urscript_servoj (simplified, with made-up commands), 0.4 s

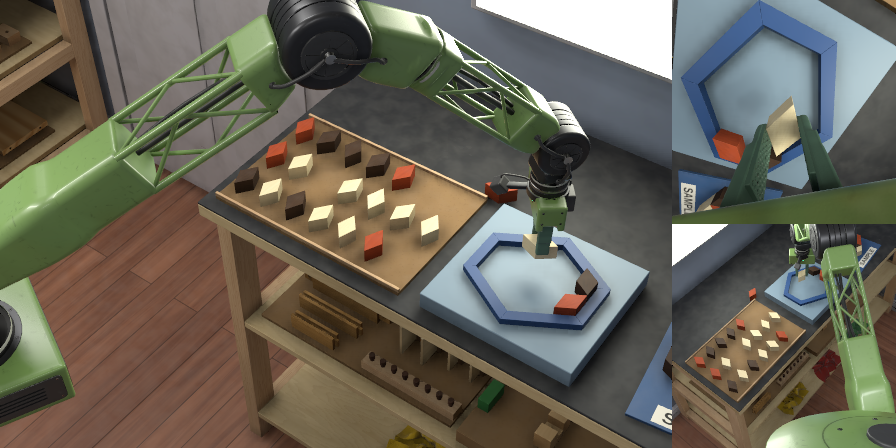R joints 14 55 78 0 47 13, 993 -223 104, 0 1 -100, 45 89 0, 31. Torso joints 708. Base. Camera 121 -1264 1485, 30 64 -70, 89 -46 -4
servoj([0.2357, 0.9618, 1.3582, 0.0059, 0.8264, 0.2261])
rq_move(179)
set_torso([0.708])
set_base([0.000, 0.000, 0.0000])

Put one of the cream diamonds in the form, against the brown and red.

servoj([0.2922, 0.9957, 1.2846, -0.0009, 0.8601, 0.3178])
rq_move(203)
set_base([0.000, 0.000, 0.0003])
